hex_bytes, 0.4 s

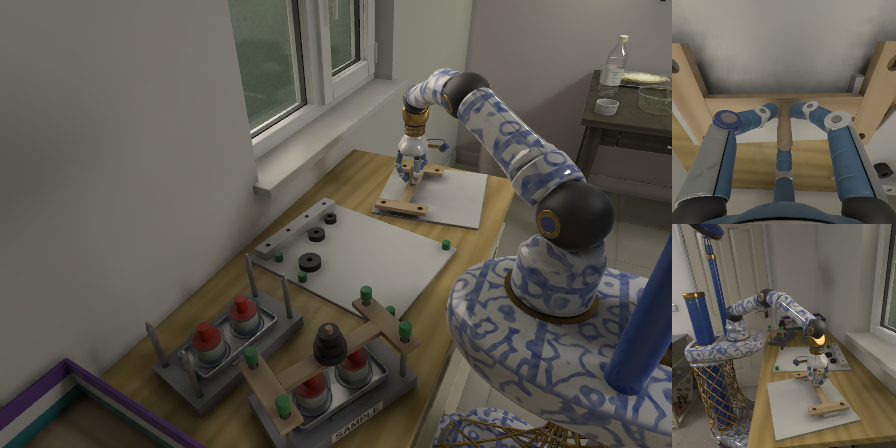R 203 682 1195, 0 100 -1, -80 -1 -61, 17, tips 0 -16 147, 14 9 147, -15 9 147. Base. Camera 744, -3 58 82, 100 5 0

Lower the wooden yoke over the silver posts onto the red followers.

800800800800800800FFF8008377EC7B97D97DC8477D37DA800800800
